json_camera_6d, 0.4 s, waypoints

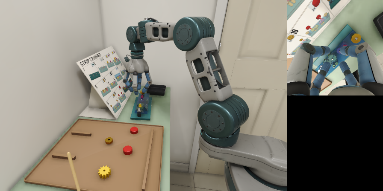R -30 -32 823, 0 90 43, 99 7 -14, 41, tips 0 -30 157, 31 0 157, 0 30 158, -31 0 157. Base. Camera 1232, 0 -90 -44
{"arm": {"position": [-0.030, -0.032, 0.823], "rotation": [0.158, -0.428, 0.890, 0.988, 0.067, -0.142], "gripper": 0.041, "thumb": [0.000, -0.030, 0.157], "index": [0.031, 0.000, 0.157], "middle": [0.000, 0.030, 0.158], "ring": [-0.031, 0.000, 0.157]}, "base": [0.000, 0.000, 0.000]}

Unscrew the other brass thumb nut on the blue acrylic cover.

{"arm": {"position": [-0.008, -0.055, 0.885], "rotation": [0.637, -0.335, 0.694, 0.771, 0.281, -0.572], "gripper": 0.041, "thumb": [0.000, -0.030, 0.157], "index": [0.031, 0.000, 0.157], "middle": [0.000, 0.030, 0.157], "ring": [-0.030, 0.000, 0.157]}, "base": [0.000, 0.000, 0.000]}
